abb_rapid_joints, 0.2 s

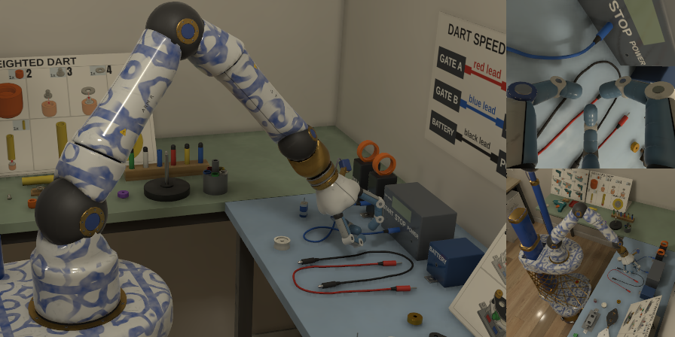R joints -23 34 -19 107 -41 10 128, 644 17 49, 56 -19 -81, 10 -95 29, 24, tips 0 -20 132, 17 10 133, -17 10 132. Torso joints 473. Base. Camera -169 -1089 722, 42 83 -37, 90 -44 3
MoveAbsJ [-22.9,34.1,-18.5,107.5,-40.9,9.7,128.1], vmax, fine, tool0;
g_MoveTo 24.0;
Set_thumb [0.0,-19.8,132.4];
Set_index [17.4,10.0,132.6];
Set_middle [-17.4,10.0,132.2];
Set_torso [472.8];
Set_base [0.0,0.0,0.0];

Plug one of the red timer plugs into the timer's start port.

MoveAbsJ [-12.3,34.5,-11.2,106.3,-38.9,11.0,121.0], vmax, fine, tool0;
g_MoveTo 24.2;
Set_thumb [0.0,-20.4,132.6];
Set_index [17.5,10.0,132.5];
Set_middle [-17.9,10.4,132.4];
Set_base [0.2,0.0,0.0];
